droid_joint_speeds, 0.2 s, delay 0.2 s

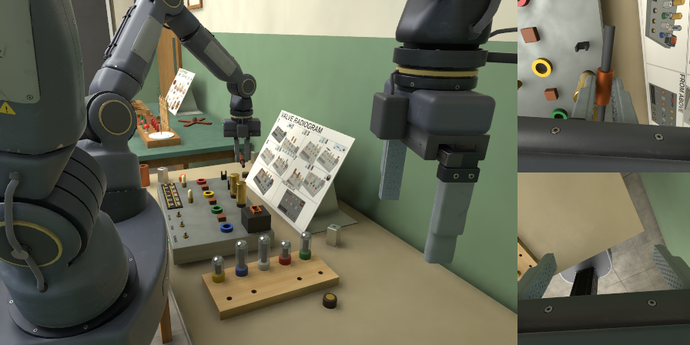R joints 7 10 0 92 -20 77 9, 421 -337 374, 0 0 -100, -21 -98 0, 110. L joints 38 30 2 93 -24 47 63, 408 482 163, 0 0 -100, 99 -10 0, 17. Torso joints 588. Base. Camera 205 -620 538, 21 91 -35, 97 -22 1

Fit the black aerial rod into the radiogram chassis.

[0.00, -0.01, 0.00, -0.01, 0.00, 0.01, -0.01, 0.00, 0.30, 0.30, 0.04, -0.11, -0.06, -0.28, 0.11, 0.92, -0.005, 0.000, 0.000, 0.00]
